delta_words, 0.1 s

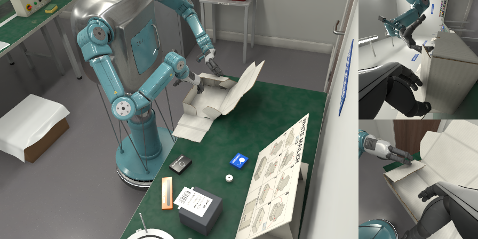R -63 966 1209, -34 86 37, 93 37 -2, 96, tips 15 -11 123, 21 104 125, 4 104 125. L 99 995 1330, 54 57 -62, 29 57 77, 40, tips 15 -19 124, 21 -75 126, 4 -74 125. Base. Camera 1880, -7 69 72, 99 10 0

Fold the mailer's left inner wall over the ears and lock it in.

R down 1 tipaway 0t500500500i500500500m500500500 L down 2 tipaway 0 close 1t500500500i500501499m500500500 B500500500
